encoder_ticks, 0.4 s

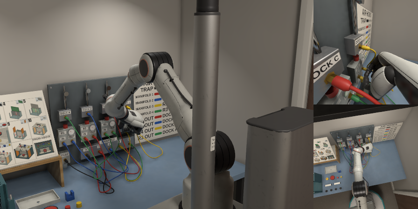R joints 7 46 80 124 -48 -21, 836 -232 133, 53 -8 -84, -7 -100 5, 0, tips 24 58 153, 26 75 157, 9 62 101, -14 58 89, -30 57 81. Torso joints 579. Base. Camera -507 652 689, 75 -61 -25, -63 -77 -1
2129,2569,2964,3463,1505,1810,0,24,58,153,26,75,157,9,62,101,-14,58,89,-30,57,81,579,0,0,2048

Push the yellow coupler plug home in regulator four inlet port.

2128,2578,2949,3470,1502,1804,0,25,59,153,27,73,155,9,62,101,-14,58,89,-30,57,81,579,0,0,2048
